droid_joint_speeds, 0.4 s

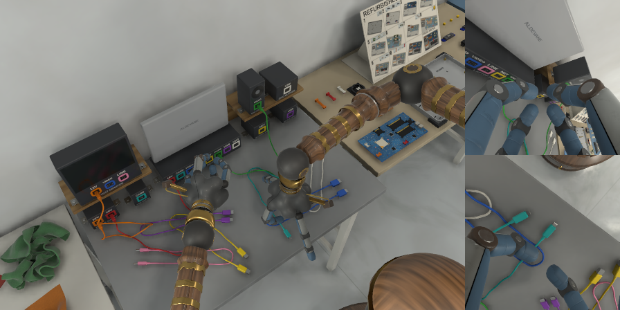R joints 16 75 -99 109 72 -87 15, 512 97 83, 0 0 -100, 18 98 -1, 23, tips 0 -21 163, 145 0 159, 0 21 162, -146 0 157. L joints 80 62 -107 116 40 -13 -143, 746 217 199, 78 -58 -25, 38 12 92, 24, tips 0 22 179, 22 0 179, 0 -22 179, -22 0 179. Torso joints 351. Base. Camera 87 520 1184, 52 -31 -80, -56 -83 -5

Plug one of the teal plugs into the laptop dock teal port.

[-0.04, -0.04, -0.03, -0.04, -0.04, 0.02, 0.00, 0.88, 0.000, 0.000, 0.000, 0.000, 0.000, 0.000, 0.000, 0.000, 0.000, 0.000, 0.000, 0.000, 0.00, 0.00, -0.01, 0.00, 0.00, 0.01, 0.00, 0.87, 0.000, 0.000, 0.000, 0.000, 0.000, 0.000, 0.000, 0.000, 0.000, 0.000, 0.000, 0.000, 0.000, 0.000, 0.000, 0.000]
